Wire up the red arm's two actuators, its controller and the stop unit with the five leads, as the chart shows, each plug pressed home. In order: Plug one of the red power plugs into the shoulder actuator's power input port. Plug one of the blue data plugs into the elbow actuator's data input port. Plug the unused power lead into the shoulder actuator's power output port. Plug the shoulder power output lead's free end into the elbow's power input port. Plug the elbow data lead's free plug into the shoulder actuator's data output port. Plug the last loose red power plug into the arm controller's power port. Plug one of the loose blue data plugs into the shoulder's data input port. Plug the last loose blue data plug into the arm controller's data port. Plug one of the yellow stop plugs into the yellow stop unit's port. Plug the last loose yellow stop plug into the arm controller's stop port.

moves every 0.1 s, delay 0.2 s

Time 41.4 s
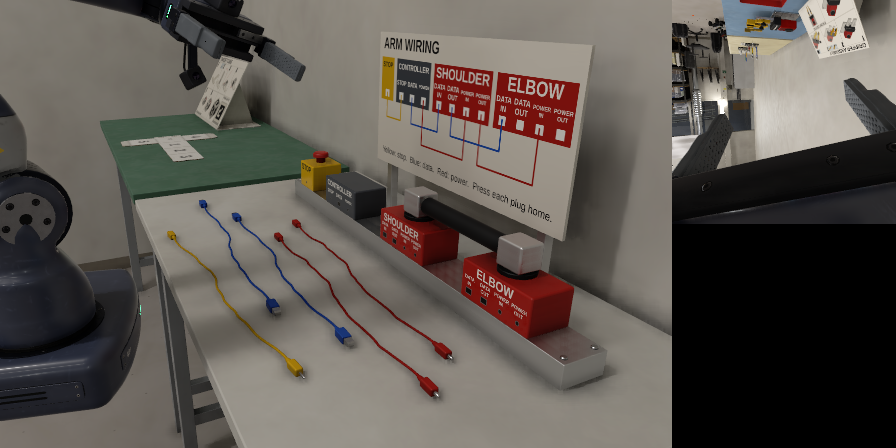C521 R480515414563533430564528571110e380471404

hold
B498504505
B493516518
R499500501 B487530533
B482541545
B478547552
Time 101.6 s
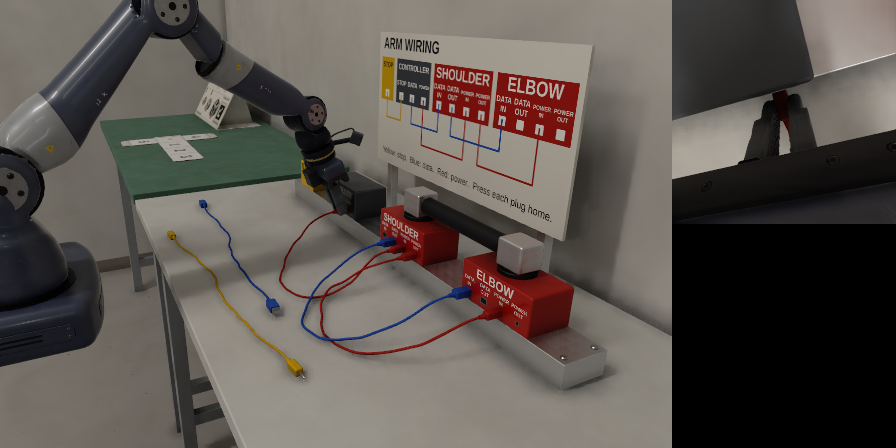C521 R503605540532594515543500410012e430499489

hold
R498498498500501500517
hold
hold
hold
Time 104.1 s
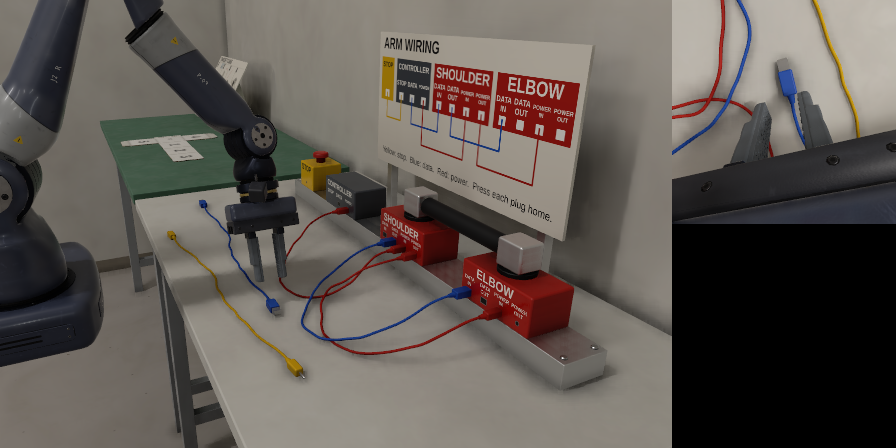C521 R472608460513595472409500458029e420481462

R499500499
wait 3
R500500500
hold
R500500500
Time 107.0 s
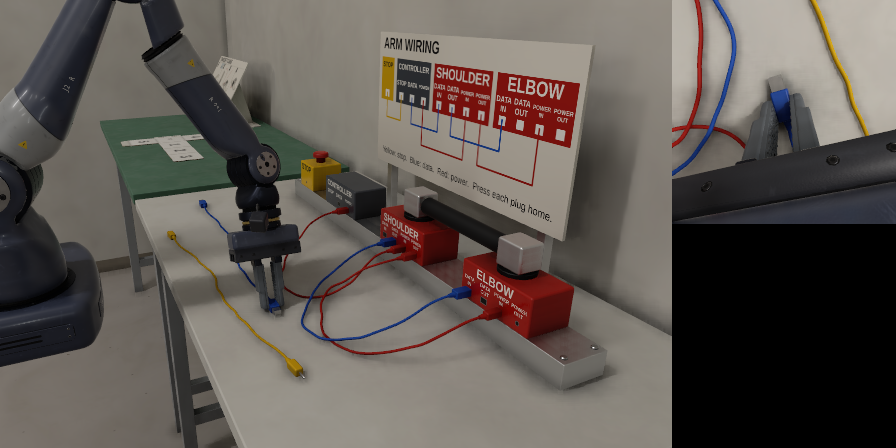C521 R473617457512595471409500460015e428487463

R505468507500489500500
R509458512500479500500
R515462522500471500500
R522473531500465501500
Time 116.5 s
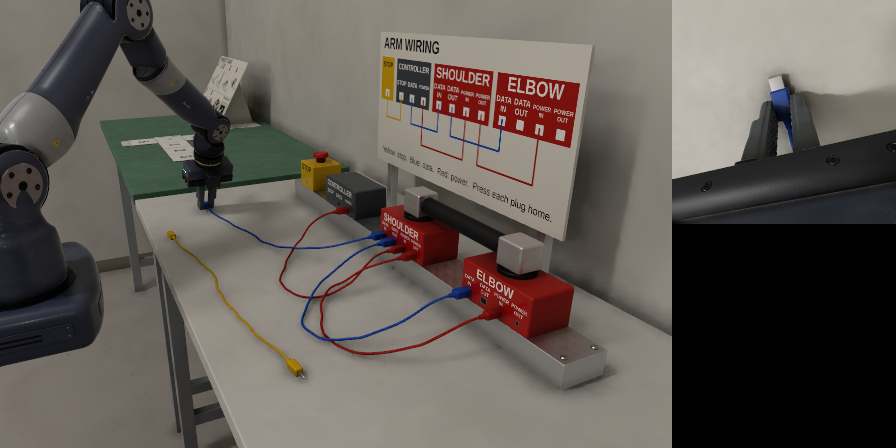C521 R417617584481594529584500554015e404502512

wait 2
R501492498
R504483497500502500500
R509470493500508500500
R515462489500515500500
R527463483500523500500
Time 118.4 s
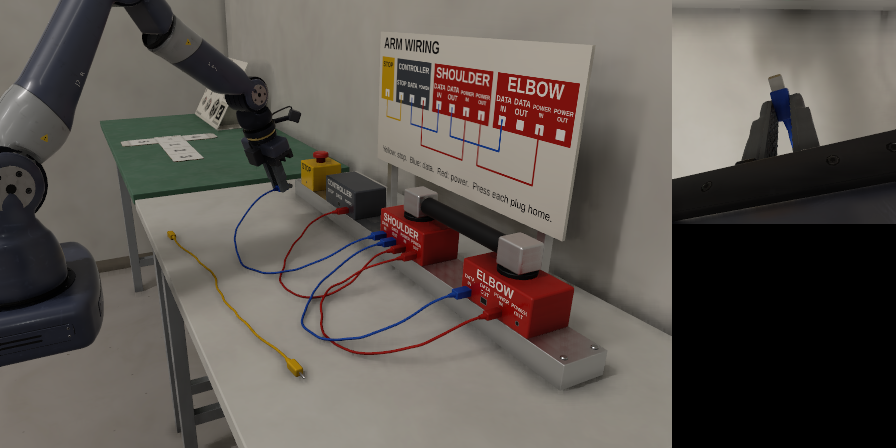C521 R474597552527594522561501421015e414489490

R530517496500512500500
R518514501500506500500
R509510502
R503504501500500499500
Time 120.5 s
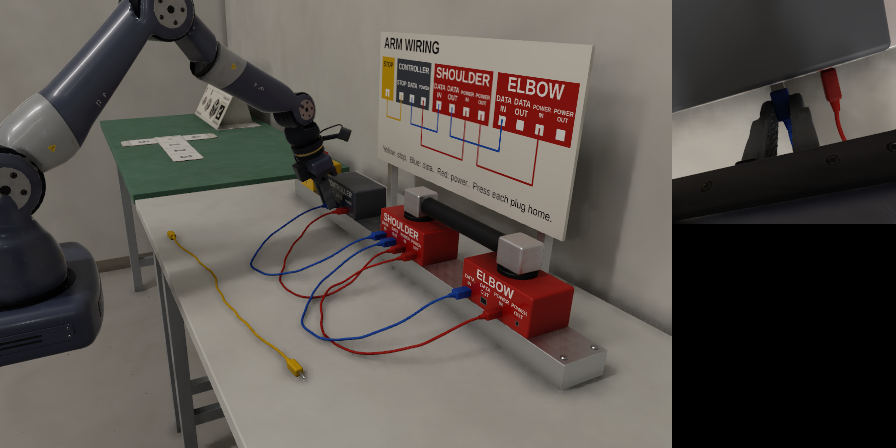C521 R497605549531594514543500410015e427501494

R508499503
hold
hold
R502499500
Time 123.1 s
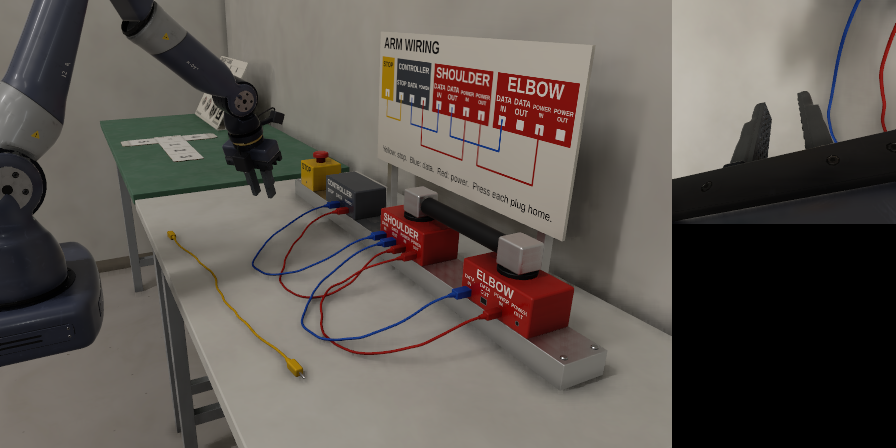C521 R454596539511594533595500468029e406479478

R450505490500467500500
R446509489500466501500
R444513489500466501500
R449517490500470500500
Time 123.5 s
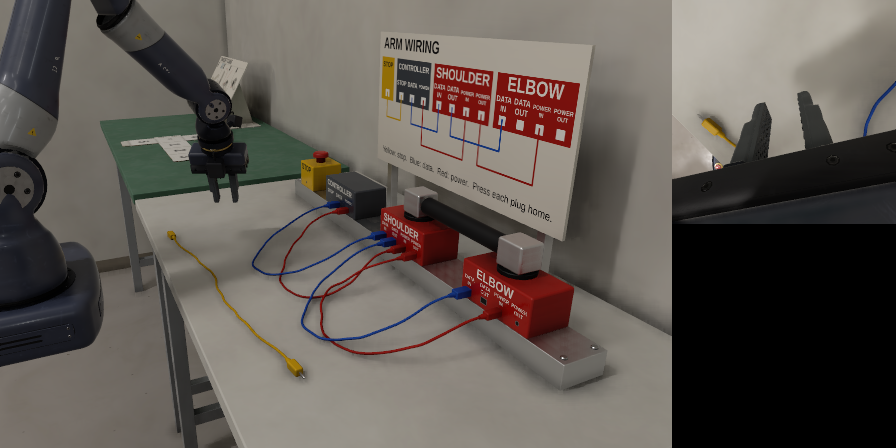C521 R435598536497594533599500510029e401477476

R459520491500477500500
R472518493500485500500
R483513495500492500500
R491508497
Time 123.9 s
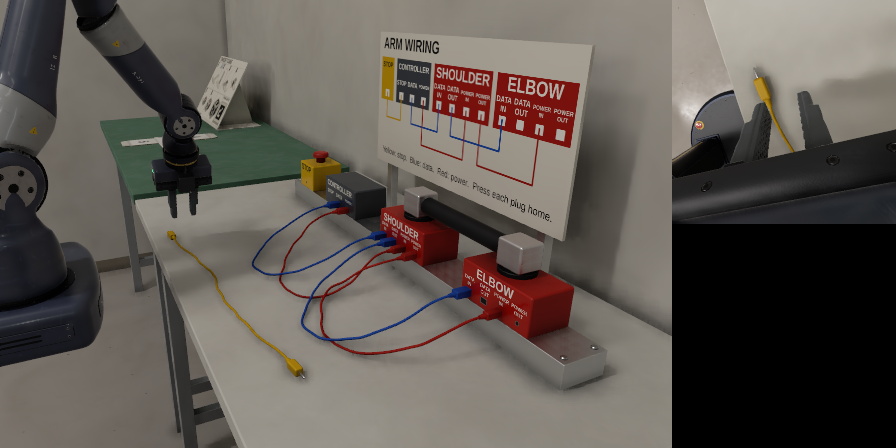C521 R414607532484594529587499550029e399478480

R497503499500499501500
hold
R501499499500500500500
hold
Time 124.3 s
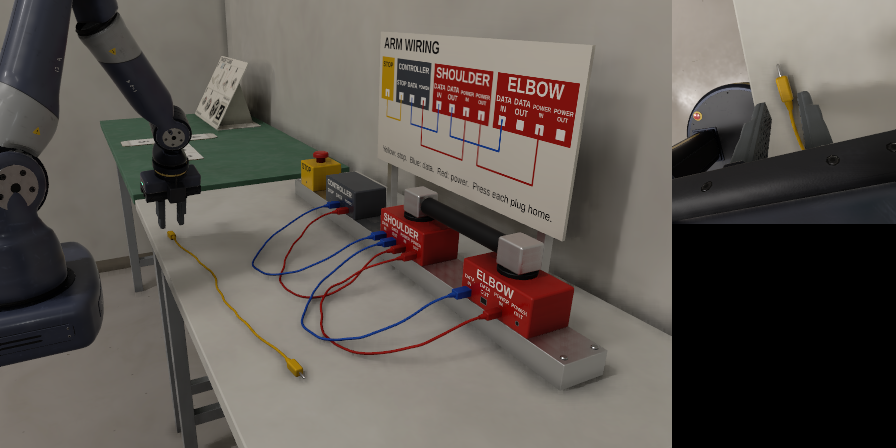C521 R411609532483594528585500553029e399479482

R500499499
R499502501
R499508503
R498513504
R497516504
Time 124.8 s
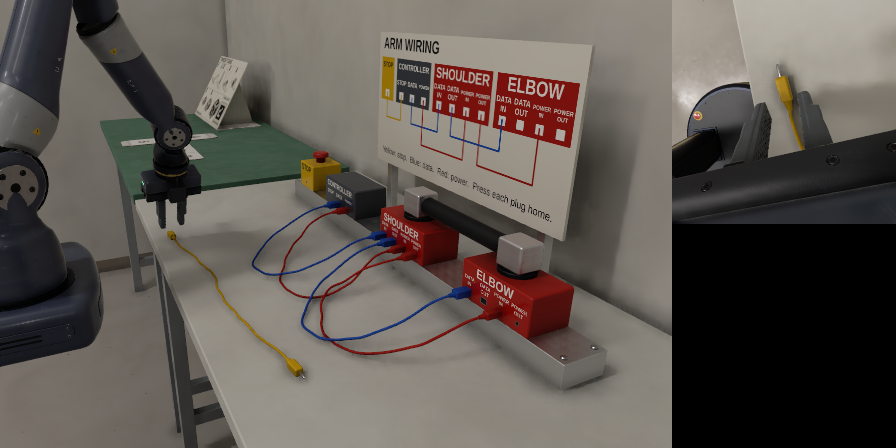C521 R411610532483594528585500553029e400479484

R498514503
R499510502
R499505501
hold
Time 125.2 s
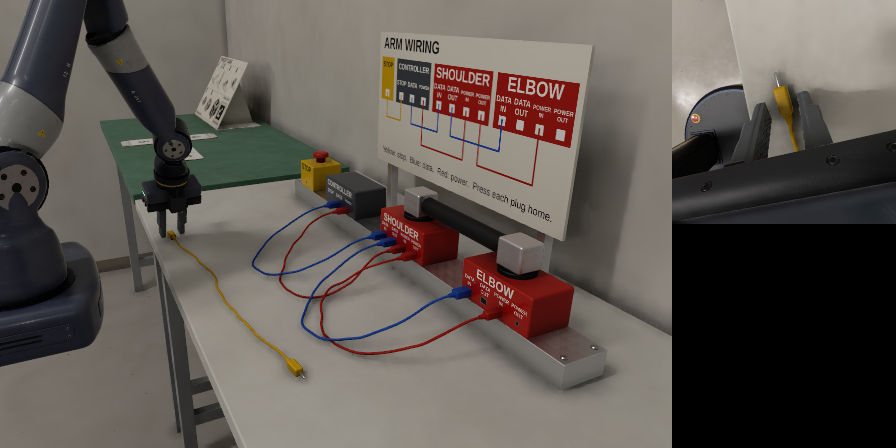C521 R410616534483594528585500553029e403483489

hold
R500499499500500500471
hold
hold
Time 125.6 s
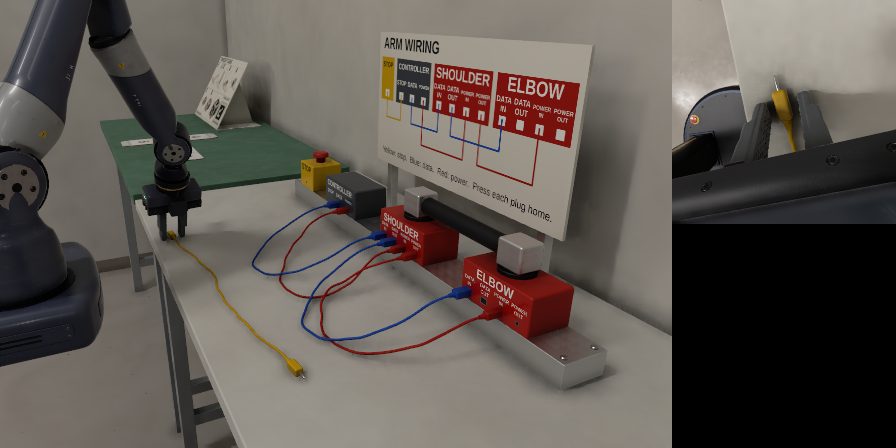C521 R410617534483594528585500553029e403483490

hold
hold
hold
hold
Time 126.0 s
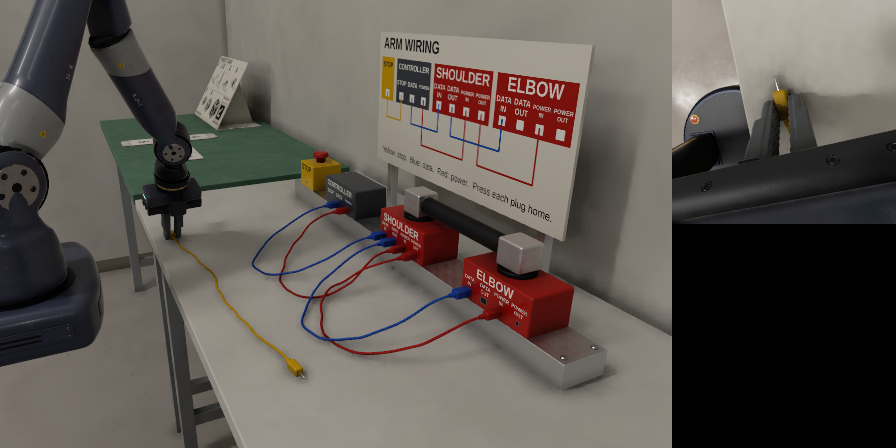C521 R410617534483594528585500553012e403483490

hold
R501493500
R503484502500501500500
R507471506500506500500
R511463511500513500500
R518464518500520500500
R524472525500524500500
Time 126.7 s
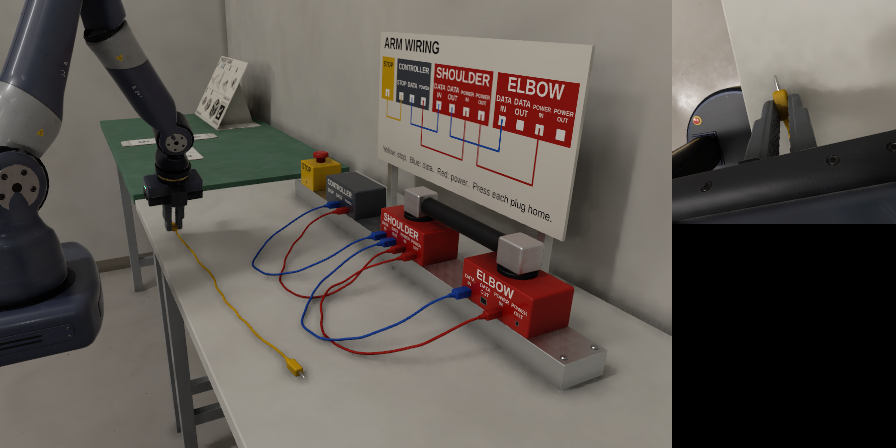C521 R413606537486594530590500544012e398478482

R528481530500526500500
R529488532500527500500
R529493531500528500500
R528496529500527500500
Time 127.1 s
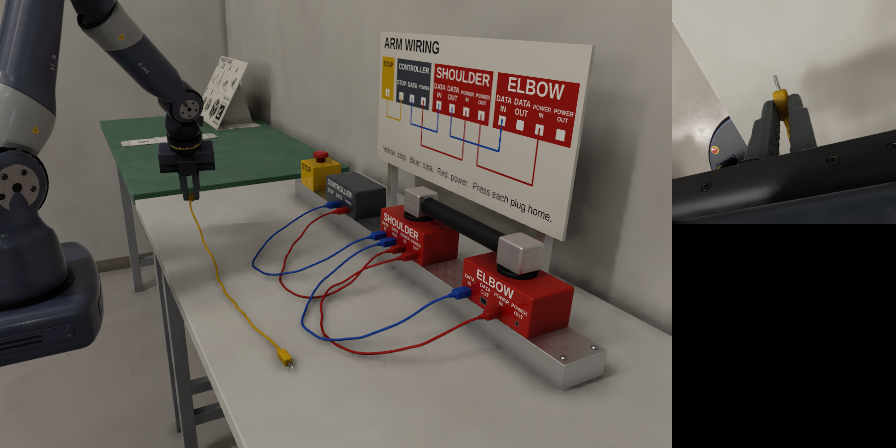C521 R423597548496595532599500512012e397478483

R527497528501527499500
R527498528501527499500
R527498528500527500500
R529499529500528500500
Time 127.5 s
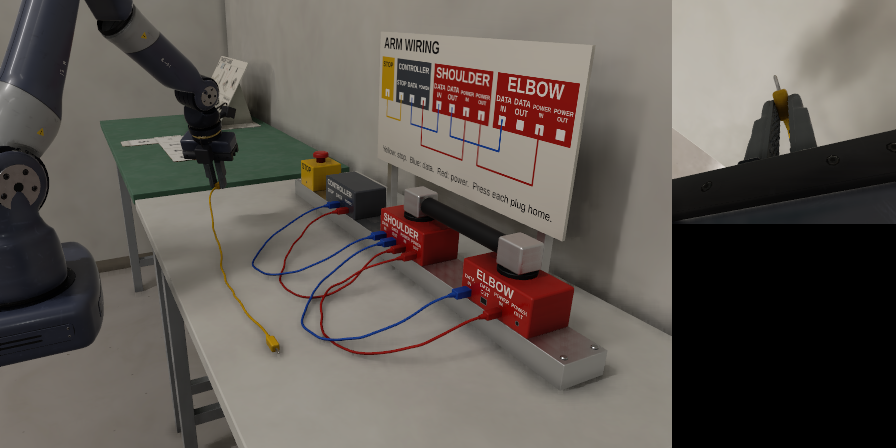C521 R435596562509594531596500472012e400483490

R532500532500530499500
R534502535501531499500
R537504538501531500500
R539506537501529500500
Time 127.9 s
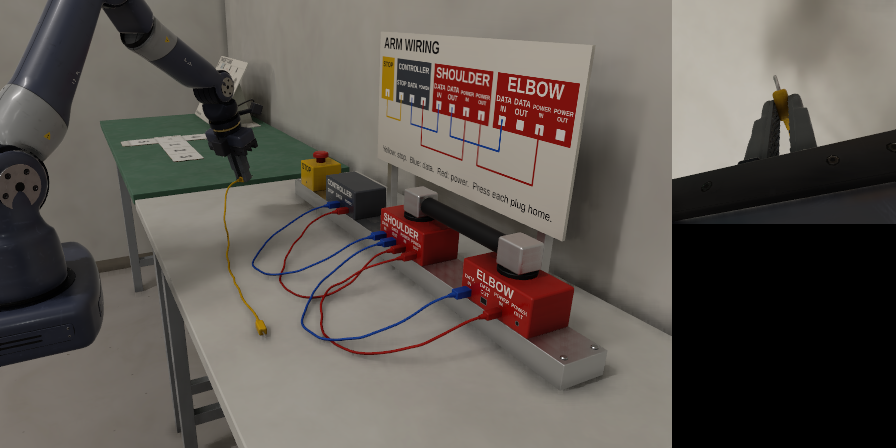C521 R451596578523595523571500430012e405493502

R535512529500522499500
R527516520501514499500
R517514511501506500500
R510509504
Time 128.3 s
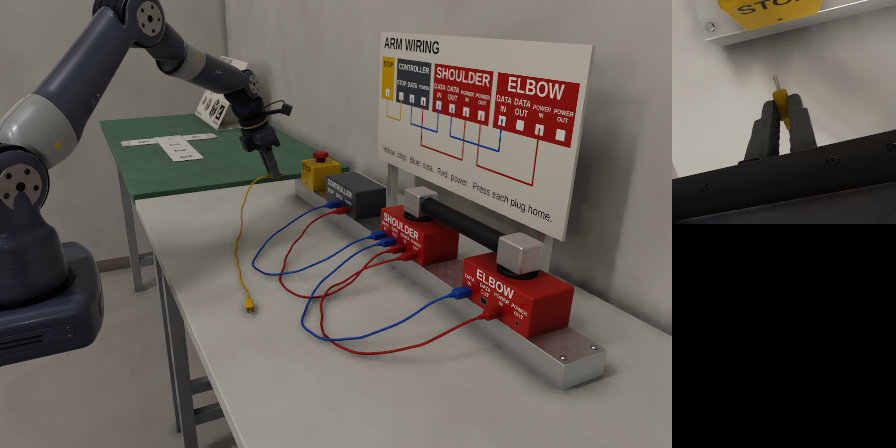C521 R464601590529595514546499411012e412510515

R504504501
hold
hold
R499499498
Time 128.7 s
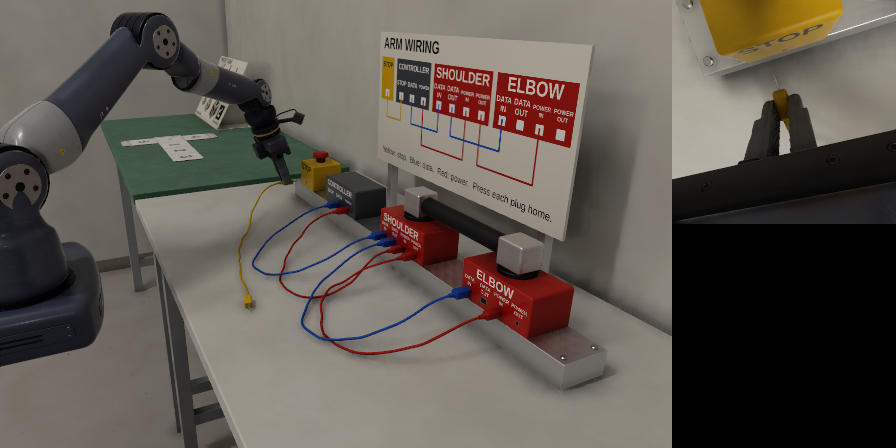C521 R468604593529595514543500410012e414514516

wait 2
R504499496
R508500493500501500500
R509500494
R508500496
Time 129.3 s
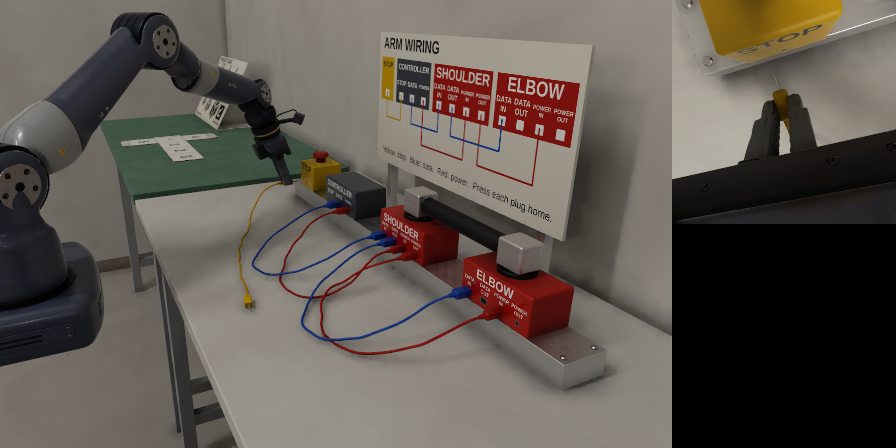C521 R469604592529595514543500410012e415514516

R507499498
R505499500
R504499501
R504499501
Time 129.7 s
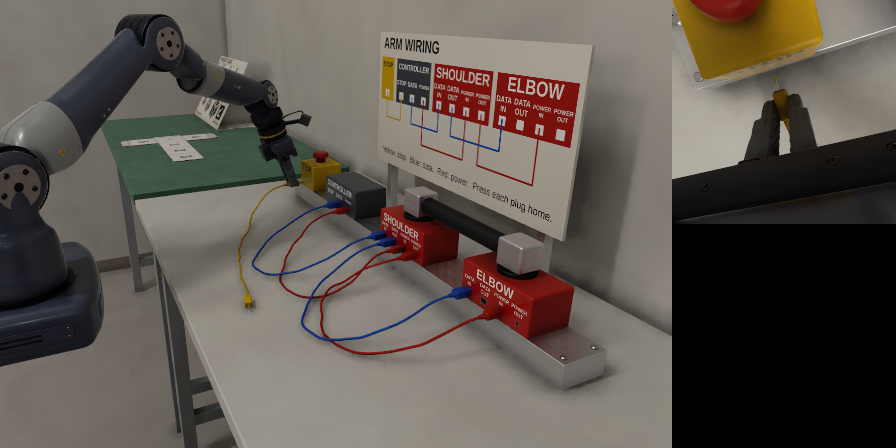C521 R473605591529595514542500409012e416515516

R505498502
R506498502
R507499502
R508499503
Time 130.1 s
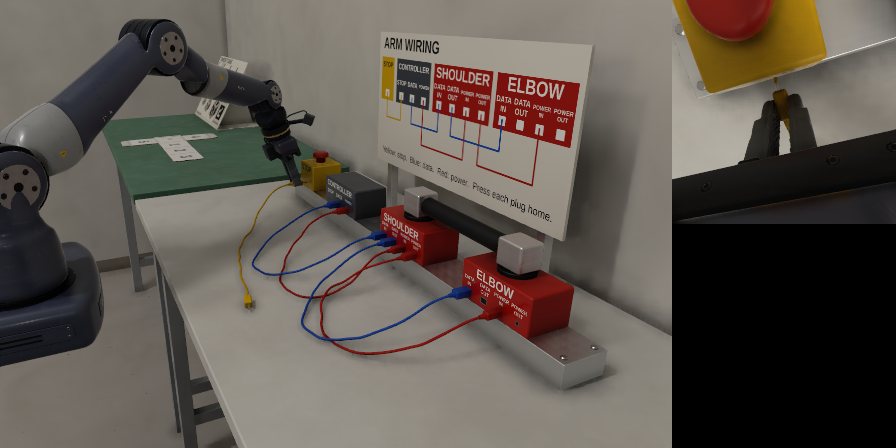C521 R475605592529595513542500409012e417518516

R508499503
R510499504
hold
hold
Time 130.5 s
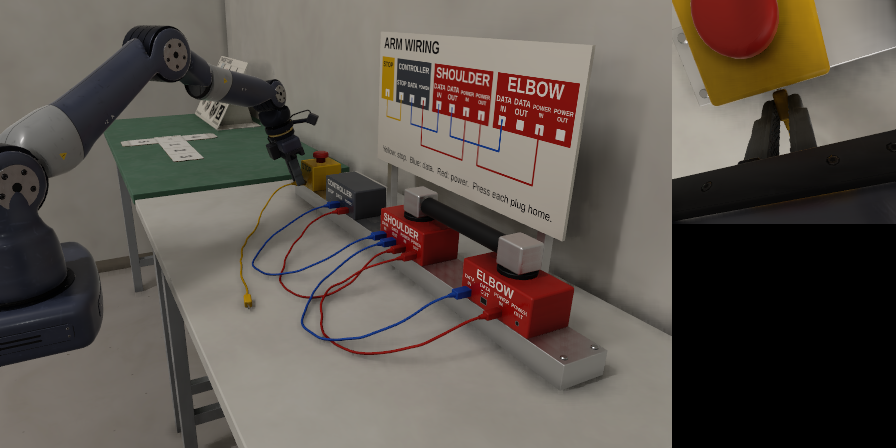C521 R477605593528595513542500409012e419521517

R502499500
R498499498
R497499498
hold
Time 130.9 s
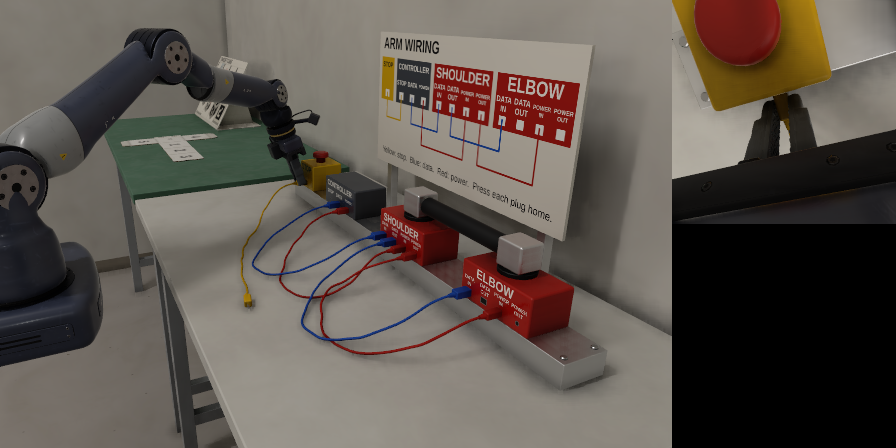C521 R477605593529595513542500409012e418519517

hold
R498499497500500500517
hold
hold
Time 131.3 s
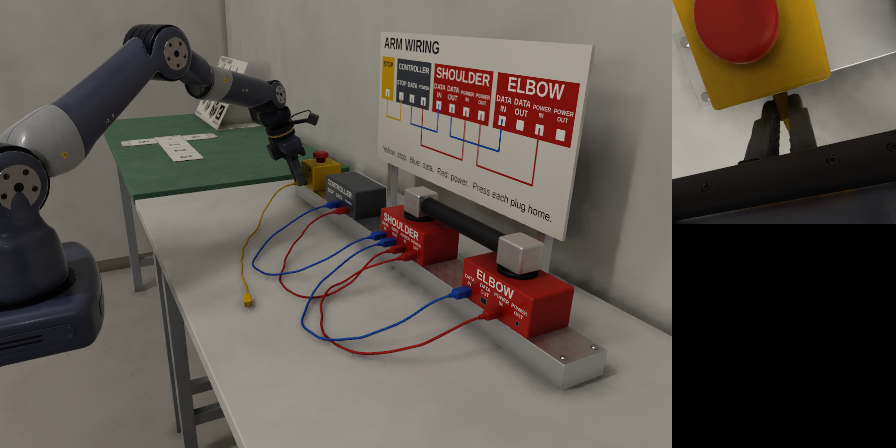C521 R477605592530594514542500409017e418519517

hold
hold
hold
R498495498
R495489497
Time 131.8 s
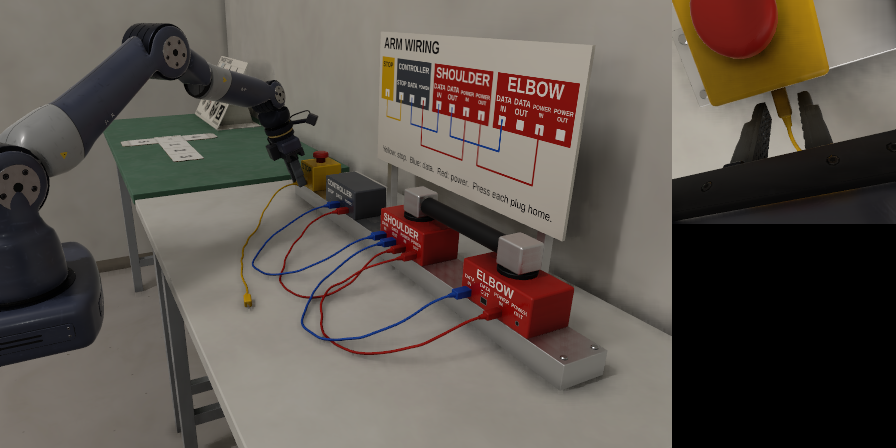C521 R477605592530595514542500409029e418518517

R490482488500502500500
R485478472500507500500
R485478457500513500500
R489487445500518501500
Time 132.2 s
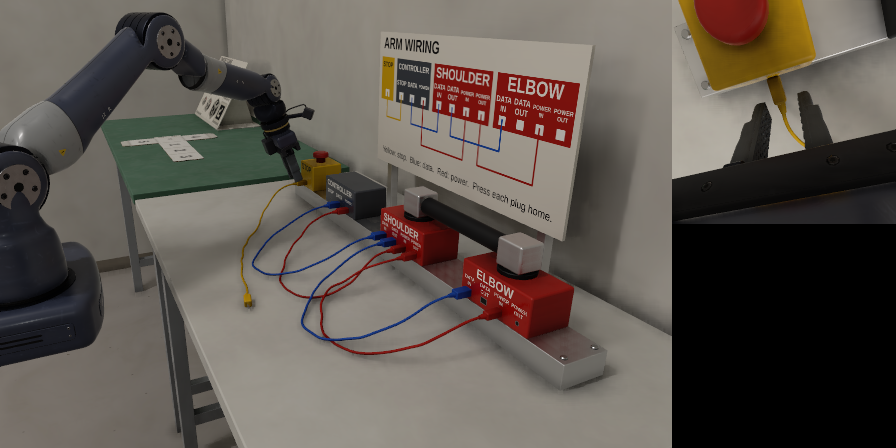C521 R472597584531594512536500407029e415509512

R492494438500522501500
R493497435500524500500
R493499435499527500500
R494501436499528501500
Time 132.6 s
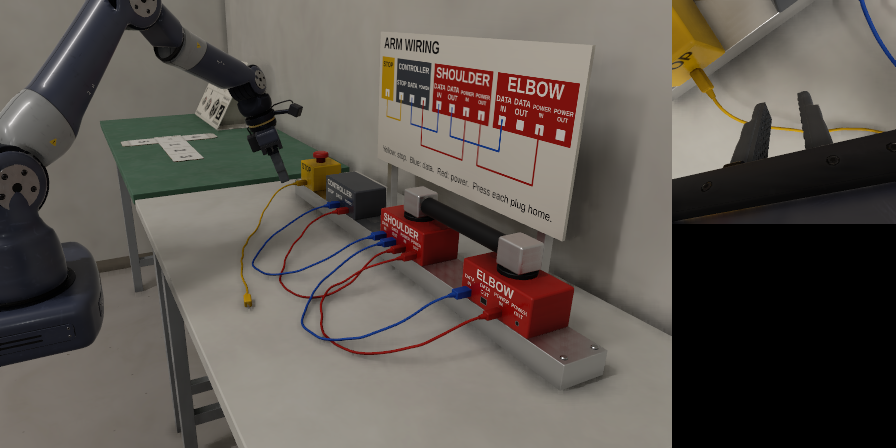C521 R468595561532595503508501400029e410493500

R495502435500530501500
R496502434500531500500
R495503434499531500500
R495503435499531500500
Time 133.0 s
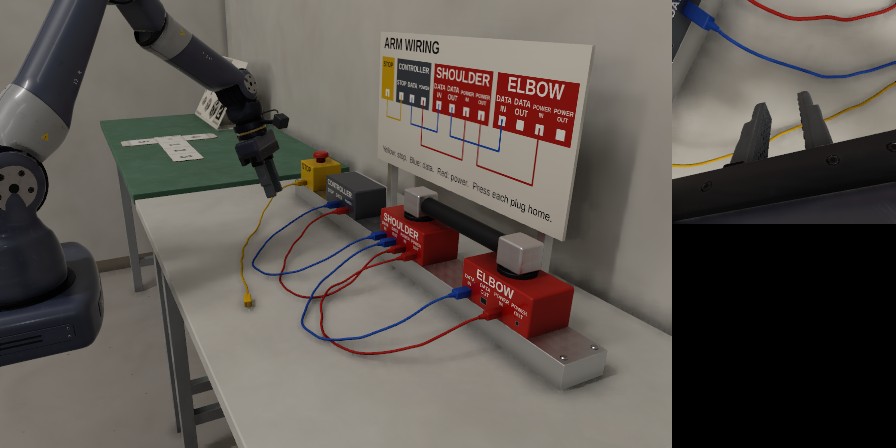C521 R466596530529595488459501409029e408485489

R496503436500531500500
R496504436500530500500
R495505436500528501500
R495507436500527501500
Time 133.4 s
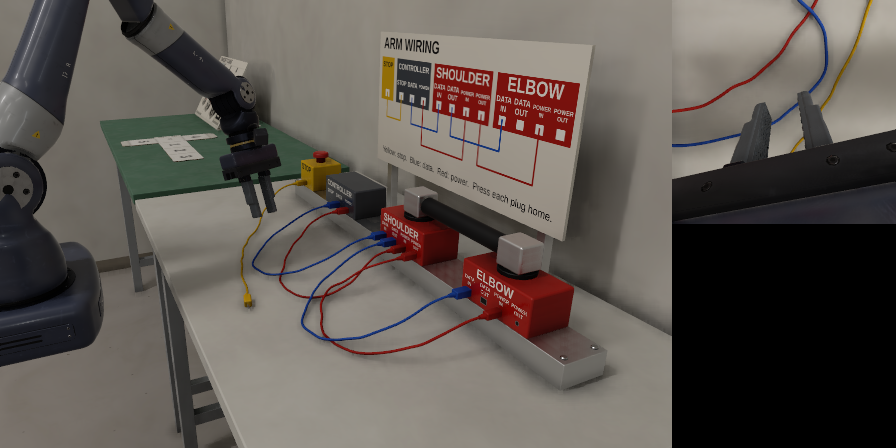C521 R464597506522595478426501432029e408480478

R496509439499525500500
R496512441499522500500
R496515447500519500500
R497518459500514500500
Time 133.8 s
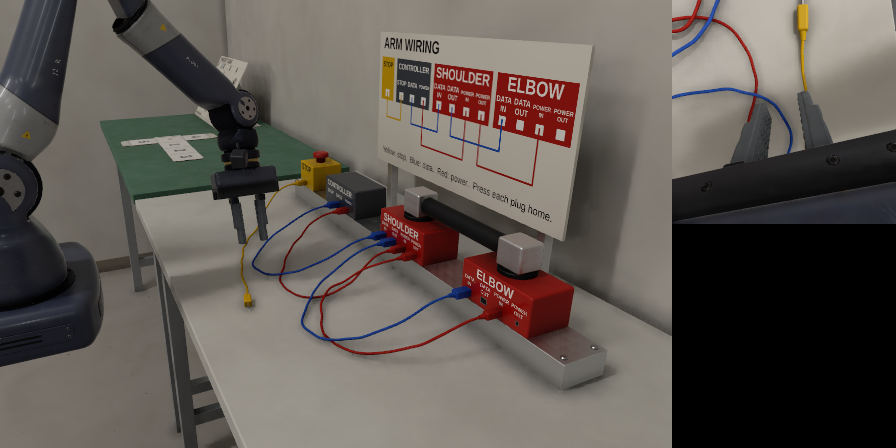C521 R462601479511595471406500465029e411478469

R498518472499509500500
R499513483499505500500
R499507491
hold
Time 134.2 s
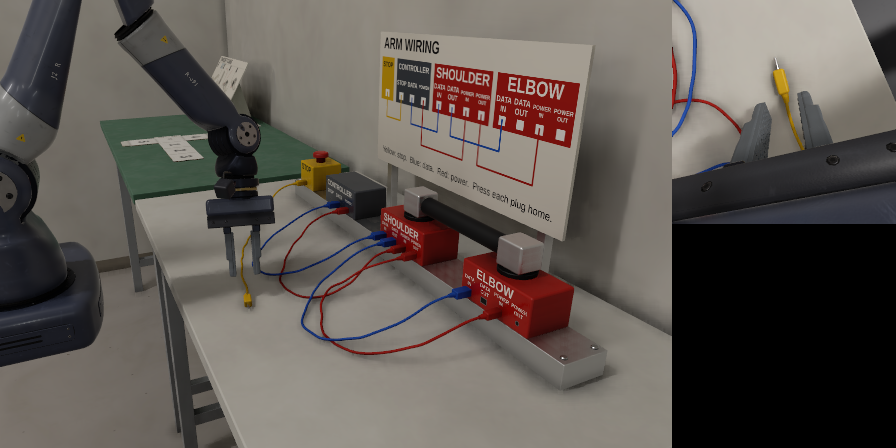C521 R460608465506595470402500480029e417480465

hold
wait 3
R501500500
hold
hold
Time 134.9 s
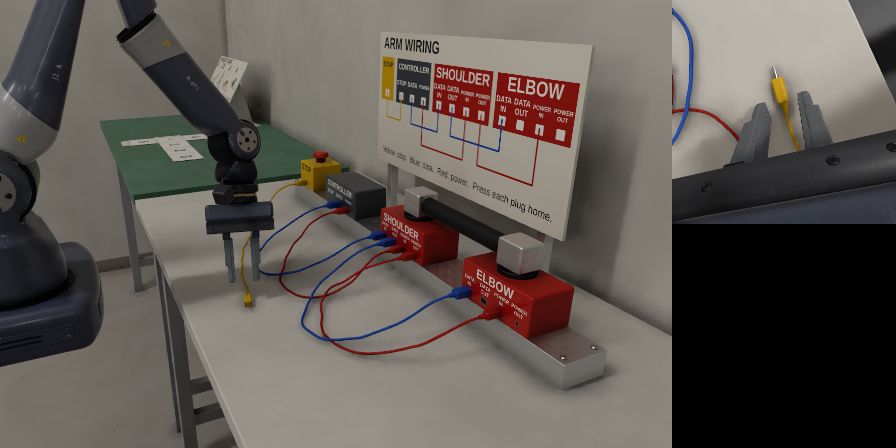C521 R460609465506595469402500480029e417480465

hold
R501505497
R502511495
R502515495
R501516495
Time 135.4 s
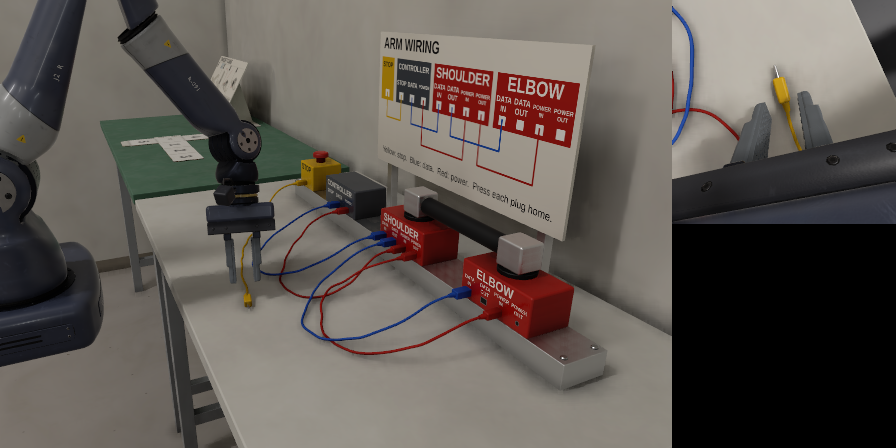C521 R461611464506595469402500480029e420482466

R500512495
R500507496
R500503498
hold
